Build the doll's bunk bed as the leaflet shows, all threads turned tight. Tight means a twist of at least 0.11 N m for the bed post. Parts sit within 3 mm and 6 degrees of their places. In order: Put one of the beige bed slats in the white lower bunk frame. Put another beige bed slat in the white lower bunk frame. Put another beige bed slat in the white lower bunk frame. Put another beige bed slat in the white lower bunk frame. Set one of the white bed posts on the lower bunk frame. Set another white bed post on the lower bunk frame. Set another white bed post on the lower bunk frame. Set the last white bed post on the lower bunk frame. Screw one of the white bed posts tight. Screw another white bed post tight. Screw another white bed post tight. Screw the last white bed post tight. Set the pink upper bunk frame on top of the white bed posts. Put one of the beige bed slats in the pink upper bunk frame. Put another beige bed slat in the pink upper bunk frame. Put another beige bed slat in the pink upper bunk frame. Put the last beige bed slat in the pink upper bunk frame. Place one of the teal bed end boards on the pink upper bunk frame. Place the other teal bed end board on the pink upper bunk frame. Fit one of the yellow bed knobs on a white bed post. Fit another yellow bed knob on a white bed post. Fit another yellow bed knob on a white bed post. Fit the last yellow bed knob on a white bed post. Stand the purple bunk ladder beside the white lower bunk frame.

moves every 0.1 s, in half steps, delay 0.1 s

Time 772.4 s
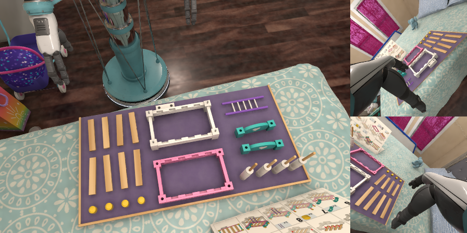C563 R421629358500600500507500400096t515488623i521606624m504606625e354592415 L507637421500600500493500600096t515512623i521394624m504394625e531616507

hold
B502503501
B506512504
B511524507
B517536510
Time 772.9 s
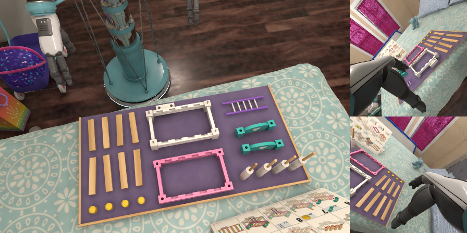C563 R427629356500600500508500400096t515488623i521606624m504606625e360592412 L513636420500600500492500600096t515512623i521394624m504394625e537616506

B521545513
B524551516
B526554517
B526555516
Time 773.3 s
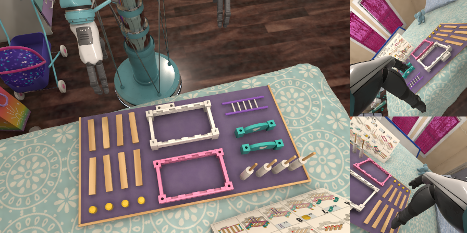C563 R457629348500600500513500401096t515488623i521606624m504606625e386592401 L539637416500600500487500599096t515512623i521394624m504394625e559616503

B525553516
B523548515
B519541512
B515531509
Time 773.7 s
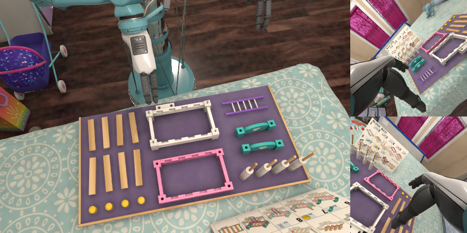C563 R486629341500600500517500402096t515488623i521606624m504606625e413592391 L566637412499600500483500598096t515512623i521394624m504394625e581616501

B510520506
B504508503
hold
hold
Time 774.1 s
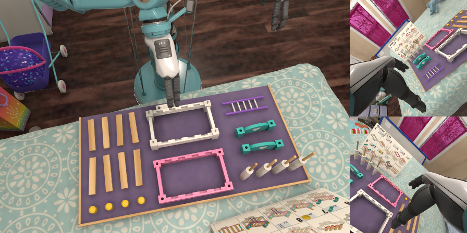C563 R493629340500600500518500402096t515488623i521606624m504606625e420592389 L572637412500600500482500598096t515512623i521394624m504394625e586616501

hold
hold
hold
hold
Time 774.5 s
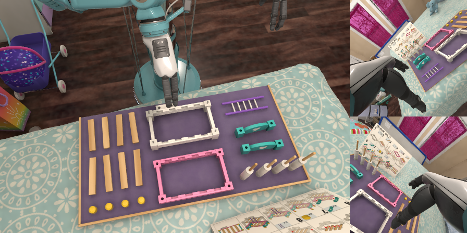C563 R493629340500600500518500402096t515488623i521606624m504606625e420592389 L572637412500600500482500598096t515512623i521394624m504394625e586616501

hold
hold
hold
L498502498500502500500
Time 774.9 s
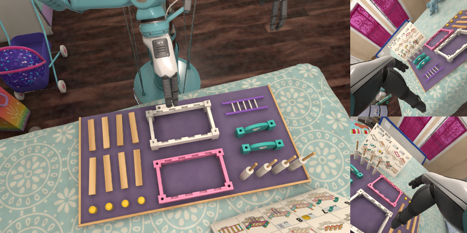C563 R493629340500600500518500402096t515488623i521606624m504606625e420592389 L572637412500600500482500598096t515512623i521394624m504394625e586616501

L490504492502508502500
L481510483503516504500
L471516475503526506500
L462520469505536507500
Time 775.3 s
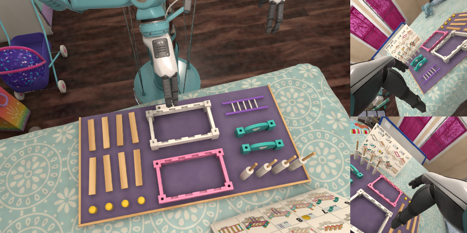C563 R493629340500600500518500402096t515488623i521606624m504606625e420592389 L568639409498600502493498600096t515512623i521394624m504394625e588616497

L455522464505542507500
L452522460505548507500
L450524461505552507500e521486439
L454524460503552507500e527476436
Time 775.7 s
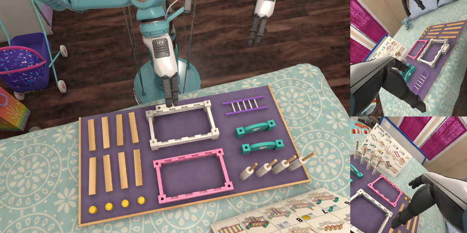C563 R493629340500600500518500402096t515488623i521606624m504606625e420592389 L557644401495600508528493596096t515512623i521394624m504394625e591614485

L464522462503552507500e527470436
L475520464503550507500e527464438
L489520463501544506500e527458440
L505518462499538504500e527454446
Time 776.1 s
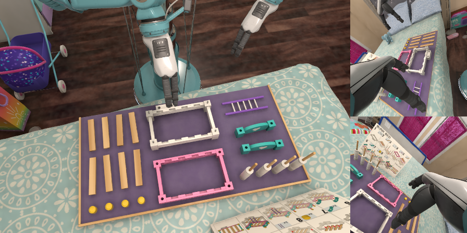C563 R493629340500600500518500402096t515488623i521606624m504606625e420592389 L552648393494599513560493579096t515512623i521394624m504394625e597607471

L524514463497530505500e526448452
L540508462496522503500e523446461
L552504464494516501500e520446468
L562500464492510500500e520448476
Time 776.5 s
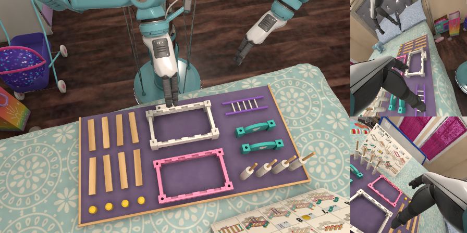C563 R493629340500600500518500402096t515488623i521606624m504606625e420592389 L559650385495599512574496567096t515512623i521394624m504394625e602596462

L569498465489504496500e517452483
L569494469489500496500e514458487
L568490473491496496500e513462492
L561490478491496496500e511466494
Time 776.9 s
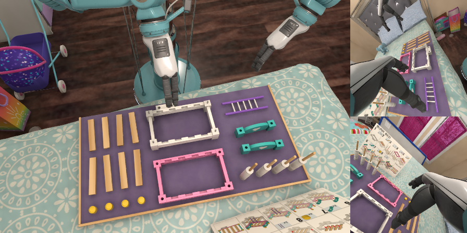C563 R493629340500600500518500402096t515488623i521606624m504606625e420592389 L574649378498600504574499567096t515512623i521394624m504394625e605586459

L550490483493496495500e507476497
L534492487495496497500e504486499
L519496494498498498500e502492500
L506498499498500498500
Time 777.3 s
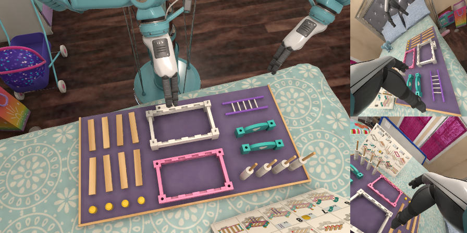C563 R493629340500600500518500402096t515488623i521606624m504606625e420592389 L582648375499600501573500569096t515512623i521394624m504394625e606583458

hold
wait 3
L500500500
R500498500
Re499506496 Le502506500
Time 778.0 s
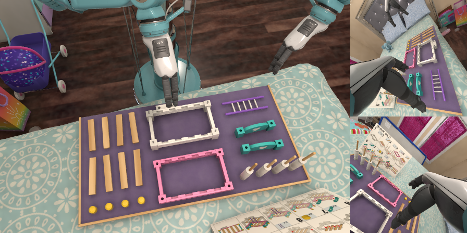C563 R493629340500600500518500402096t515488623i521606624m504606625e420592389 L582648375500600500573500568096t515512623i521394624m504394625e606582458

hold
Re499510494 Le504510501
Re501510494 L500496500e505512503
Re500516492 Le505514503
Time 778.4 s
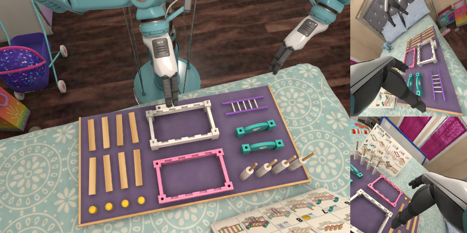C563 R493629340500600500518500402096t515488623i521606624m504606625e420594388 L582648375500600500573500568096t515512623i521394624m504394625e607585459

Re500514492 Le507514503
Re500516490 Le506516501
R500498500e502518489 Le506518501
Re502520489 Le507520503
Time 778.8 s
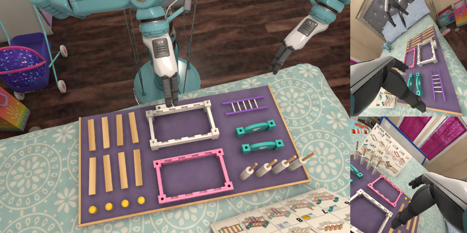C563 R493629340500600500518500402096t515488623i521606624m504606625e420598386 L582648375500600500573500568096t515512623i521394624m504394625e608588459

Re504520487 Le507520503
Re503520485 Le506522501
Re503522485 Le506524501
R500498500e505522485 Le506526501
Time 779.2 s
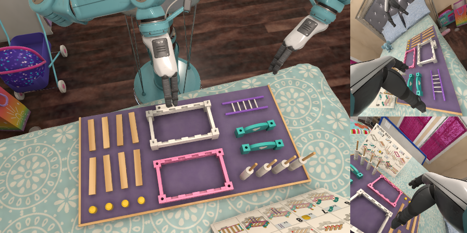C563 R493629340500600500518500402096t515488623i521606624m504606625e420602383 L582648375500600500573500568096t515512623i521394624m504394625e610593460

Re505522485 L500498500e506526501
Re505522485 Le506526501
Re507522484 Le506528499
Re507522484 Le506528499
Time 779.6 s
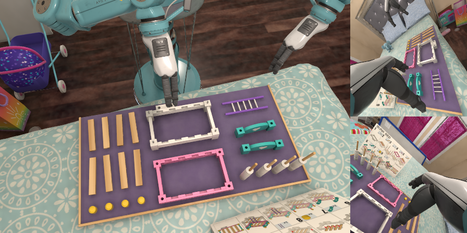C563 R493629340500600500518500402096t515488623i521606624m504606625e422607380 L582647375500600500573500568096t515512623i521394624m504394625e611599460

Re507522484 Le506528499
Re507522484 Le506528497
Re509522484 Le506530497
Re509520484 Le505530495
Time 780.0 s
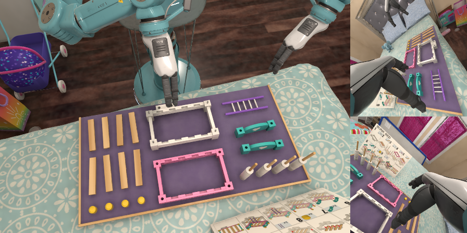C563 R493629340500600500518500402096t515488623i521606624m504606625e423612376 L582647375500600500573500568096t515512623i521394624m504394625e612605460

Re509520484 Le505530495
Re509520484 Le505530495
Re509520484 Le505530493
Re511518484 Le505530493
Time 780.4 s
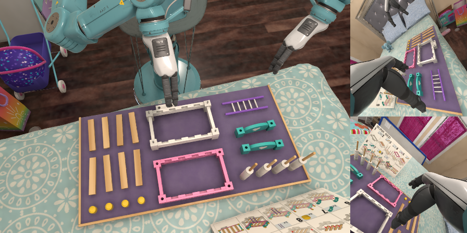C563 R493629340500600500518500402096t515488623i521606624m504606625e425616373 L582647375500600500573500568096t515512623i521394624m504394625e613611459

Re511518484 Le504532491
Re511518484 Le504532491
Re509516484 Le504532491
Re505506483 Le504532489
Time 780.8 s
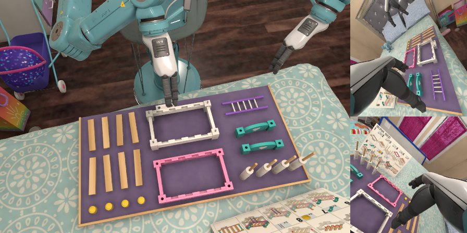C563 R493629340500600500519500402096t515488623i521606624m504606625e427620369 L582647375500600500573500568096t515512623i521394624m504394625e614618457

Re499498482 Le504534489
Re497496482 Le504534487
Re497498484 Le503534485
R500502500e497498486 L500502500e503534485
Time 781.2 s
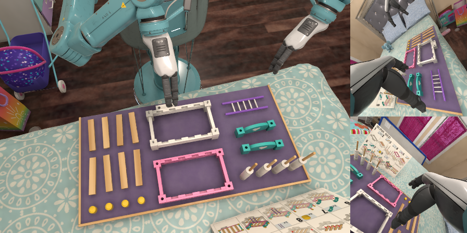C563 R493629340500600500519500402096t515488623i521606624m504606625e427620366 L582647375500600500573500568096t515512623i521394624m504394625e615625454

Re498498488 Le503532485
Re500500488 Le503530483
Re500500490 Le503526485
Re499500494 Le502522487
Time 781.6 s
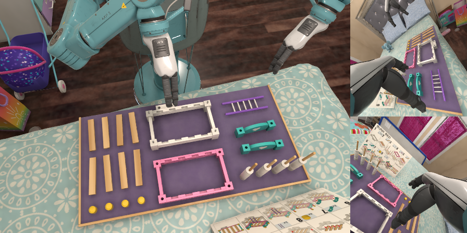C563 R493629340500600500518500402096t515488623i521606624m504606625e427620363 L582647375500600500573500568096t515512623i521394624m504394625e616632451

Re499498496 L500500500e502518489
Re499500496 Le502516489
hold
R500502500e500500498 L500502498e501510494
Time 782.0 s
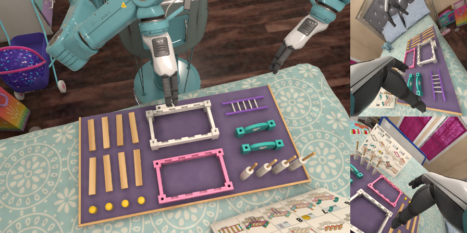C563 R493629340500600500518500402096t515488623i521606624m504606625e427619362 L582648375500600500573500568096t515512623i521394624m504394625e616635449

R500502502 Le501510494
hold
hold
hold
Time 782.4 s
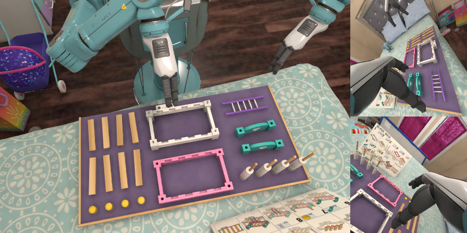C563 R493629340500600500518500402096t515488623i521606624m504606625e427620362 L582648375500600500573500568096t515512623i521394624m504394625e616636448

hold
hold
hold
hold
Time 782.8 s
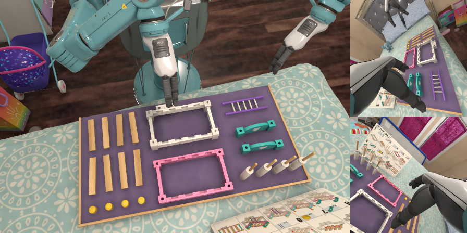C563 R493629340500600500518500402096t515488623i521606624m504606625e427620362 L582648375500600500573500568096t515512623i522395624m505394625e616636448

hold
Li501500500m501500500
Li502500500
Lm502500500
Li502500500
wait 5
Ri501500500m501500500
Ri502500500
Rm502500500
hold
Ri501500500
hold
hold
R490518502500488500500t500502501i500495501m500498500e471506497
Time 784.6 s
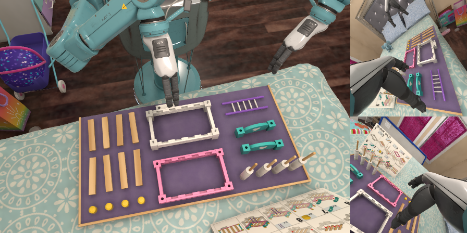C563 R493629340500600500518500402096t515488623i524605624m506606625e427620362 L582648375500600500573500568096t515512623i524395624m506394625e616636448

R476540504500474500500t500507501i500489501m500492500e438516495
R460568505500458500500t500512501i500486501m500488500e404532498
R449588508500444500500t500513501i500488500m500488500e389558505
R443600509502436500500t500510501i500489500m500488500e386582513
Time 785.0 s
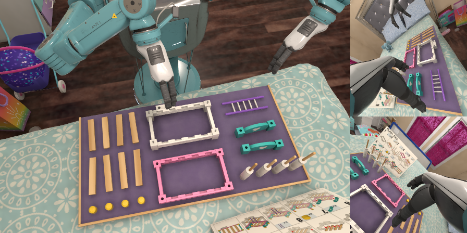C563 R487640341500600500541500409085t515495624i524593626m506597625e409627362 L582648375500600500573500568096t515512623i524395624m506394625e616636448

R441604511502434500500t500505499i500489500m500488500e397598523
R441606509502434500500t500503498i500489500m500488500
R441604509500434500500t500507499i500489500m500488500
R441604509500434500500t500510500i500494500m500488500
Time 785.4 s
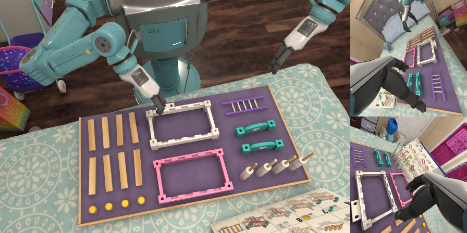C563 R475662343500600500579500438061t515505625i524579626m506583625e388646369 L582648375500600500573500568096t515512623i524395624m506394625e616636448

R441604509500432500500t500511500i500495500m500495500
R441604509500432500500t500511500i500496500m500495500
R441604509500434500500t500502500i500499500m500499500
R443602509500436502500t500506499i500494499m500494499
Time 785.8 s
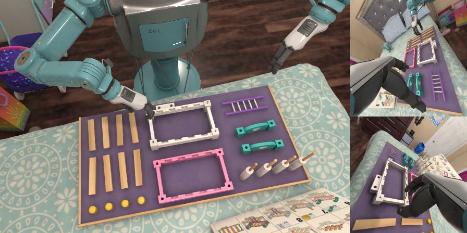C563 R462684346500600500599500483041t515517625i524572626m506574625e376657380 L582648375500600500573500568096t515512623i524395624m506394625e616636448

R449596508500440502500t500501500i500499500m500498500
R465580507500458500500t500505500
R482558503500478500500t500506500i500498500m500498500
R492532501498490502500t501515497i499493498m500493498
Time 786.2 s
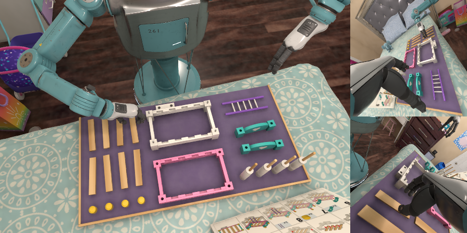C563 R453703347501600500598499519036t515520624i524571626m506571625e374663383 L582648375500600500573500568096t515512623i524395624m506394625e616636448

Rt500502500i500500499m500499500
R500500500500500500500t500497500i500503500m500503500
Ri501505501m500505501
hold
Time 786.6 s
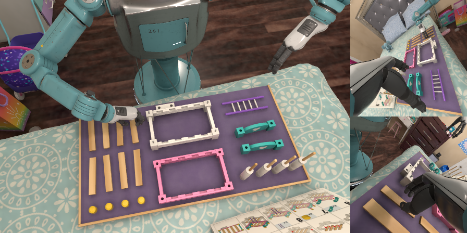C563 R452705347500600500598500522030t515524624i523570625m506570625e375663383 L582648375500600500573500568096t515512623i524395624m506394625e616636448

R500502500
R500512498
R500522498
R500526500
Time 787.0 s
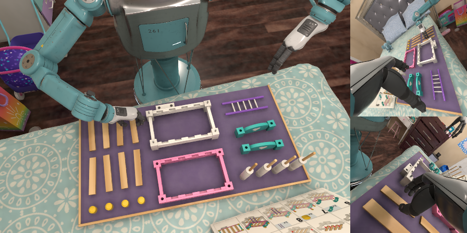C563 R452707347500600500598500522034t515522624i524571625m506571625e375664384 L582648375500600500573500568096t515512623i524395624m506394625e616636448

R500524500
R500516500
hold
hold
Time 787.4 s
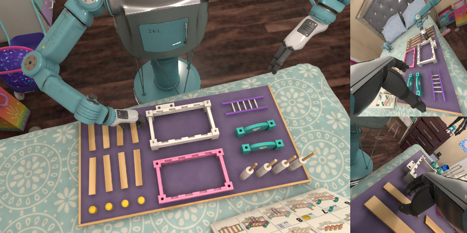C563 R452711347500600500598500522034t515522624i524571625m506571625e375665384 L582648375500600500573500568096t515512623i524395624m506394625e616636448

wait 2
R500502500
R500506500
R500508500
R500508500
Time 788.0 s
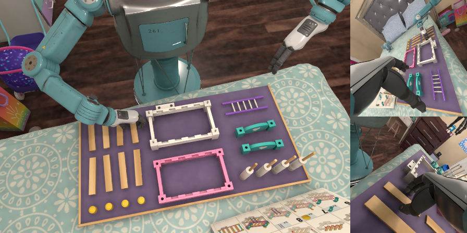C563 R452712347500600500598500522034t515522624i524571625m506571625e375666384 L582648375500600500573500568096t515512623i524395624m506394625e616636448

R500506500
R500506500
R500506500
R500506500
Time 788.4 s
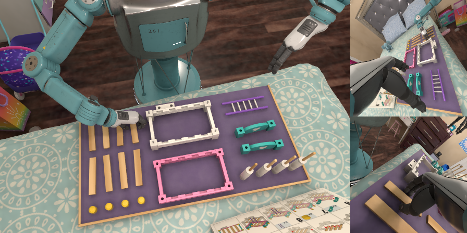C563 R452713347500600500598500522034t515522624i524571625m506571625e375666384 L582648375500600500573500568096t515512623i524395624m506394625e616636448

R500500500
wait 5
R498500500t500503500i500496500m500496500
Rt500509500
Ri500496500m500495500
Rt500503500i500496500m500495500
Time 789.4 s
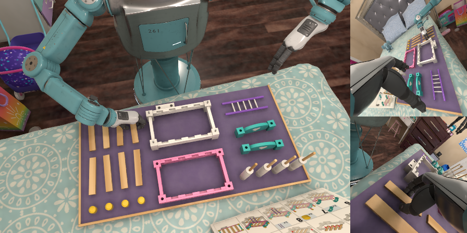C563 R452713347500600500598500522026t516527624i524568625m506568625e375666385 L582648375500600500573500568096t515512623i524395624m506394625e616636448

R500502500t500502500i500496500m500496500
Rt500498500i500496500m500501500
Rt500502500i499500500m500500499
Rt500507498i499499499m500497498
Rt501512497i499497499m500494498
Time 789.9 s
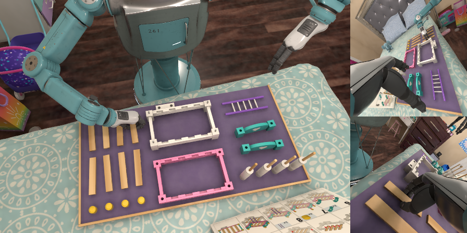C563 R452713347500600500598500522022t515528624i524565625m506566625e375666385 L582648375500600500573500568096t515512623i524395624m506394625e616636448

Rm500495499
Ri500495499
Rm500495499
hold
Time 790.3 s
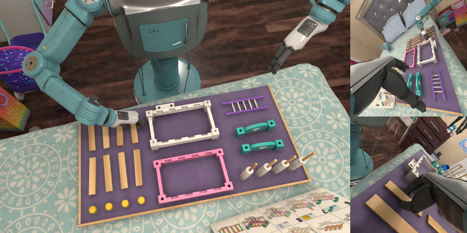C563 R452713347500600500598500522020t516530624i524565625m506565625e375666385 L582648375500600500573500568096t515512623i524395624m506394625e616636448

R500500500
hold
R500496500
R500490500
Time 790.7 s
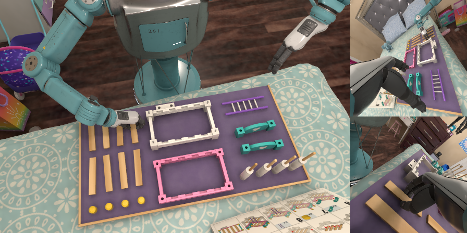C563 R452713347500600500598500522020t516530624i524565625m506565625e375666385 L582648375500600500573500568096t515512623i524395624m506394625e616636448

R500478500
R500464500
R508446499500502502500
R522426498
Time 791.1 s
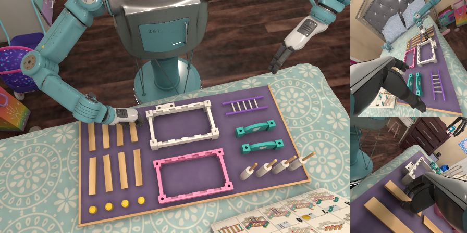C563 R452706347500600500598500521020t516530624i524565625m506565625e375664383 L582648375500600500573500568096t515512623i524395624m506394625e616636448

R542422496500502500500
R566442492
R580468491500502500500
R582486493500502500500
